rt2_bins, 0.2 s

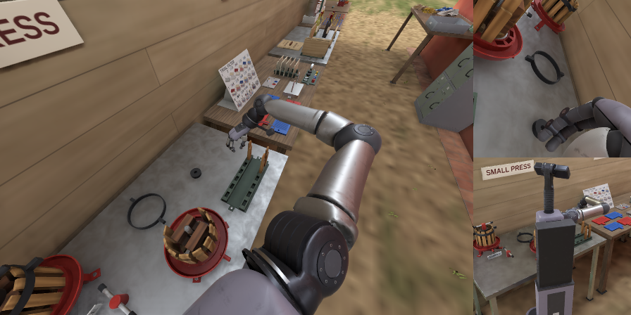R 438 -331 220, 0 0 -100, 37 93 0, 19, tips 13 24 104, 19 55 105, 6 55 105, -8 34 55. Base. Head -40 52. Camera 108 -51 712, 47 -39 -79, -64 -77 0

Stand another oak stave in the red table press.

0 137 98 120 129 129 71 194 128 128 128 128 128 128 128 128 128 128 128 128 128 128 128 128 128
